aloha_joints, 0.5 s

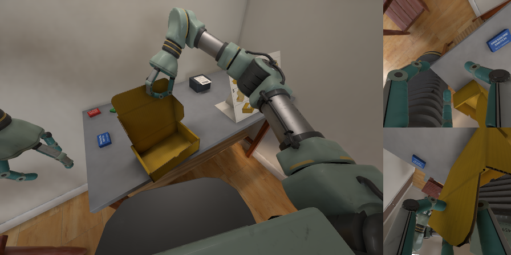R joints 95 15 -69 66 -97 115 -6, 516 33 249, -32 56 -77, -89 -46 3, 1, tips 0 -10 133, 5 5 132, -6 5 132. L joints 129 67 -114 126 -108 112 29, 364 330 170, 0 0 -100, 98 18 0, 77, tips 0 47 146, 40 -23 146, -41 -23 147. Torso joints 269. Base. Camera 104 -16 504, 67 -16 -73, -22 -97 0
[2.250, 1.167, -1.986, 2.190, -1.880, 1.954, 0.513, 0.54, 0.000, 0.047, 0.146, 0.040, -0.023, 0.146, -0.041, -0.023, 0.147, 1.651, 0.257, -1.210, 1.145, -1.684, 2.008, -0.105, 0.01, 0.000, -0.010, 0.133, 0.005, 0.005, 0.132, -0.006, 0.005, 0.132, 0.269, 0.000, 0.000, 0.000]

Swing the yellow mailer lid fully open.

[2.250, 1.167, -1.986, 2.191, -1.880, 1.954, 0.513, 0.54, 0.000, 0.047, 0.146, 0.040, -0.023, 0.146, -0.041, -0.023, 0.147, 1.650, 0.261, -1.209, 1.148, -1.684, 2.009, -0.105, 0.09, 0.000, 0.009, 0.117, -0.016, -0.008, 0.109, 0.015, -0.008, 0.110, 0.269, 0.000, 0.000, 0.000]
